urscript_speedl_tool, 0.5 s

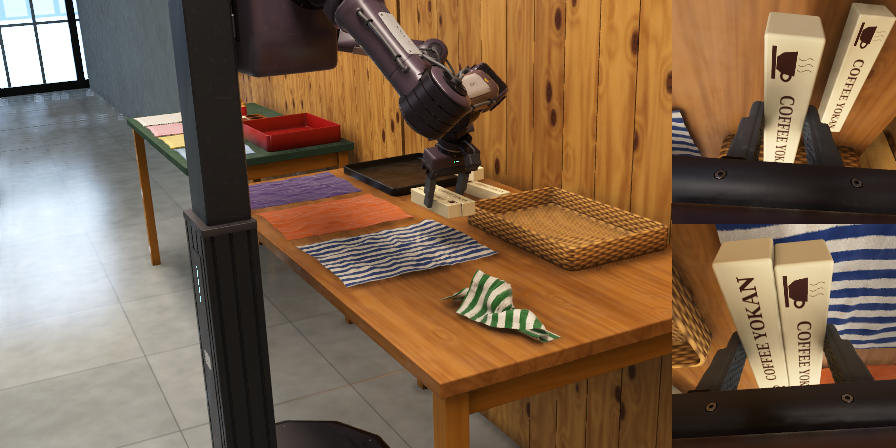R 199 483 1654, -13 94 31, -92 0 -40, 63. L 276 492 1976, 16 94 -30, 89 -1 46, 32. Base. Camera 588, -2 30 95, 100 6 0

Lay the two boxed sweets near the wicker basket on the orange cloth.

speedl(in_tool([0.000, 0.000, 0.000, 0.00, 0.00, 0.00]), a=5) # right
rq_move(114) # right
speedl(in_tool([0.007, 0.033, 0.062, -0.01, -0.01, -0.03]), a=5) # left
rq_move(188) # left
set_base([0.000, 0.000, 0.000])
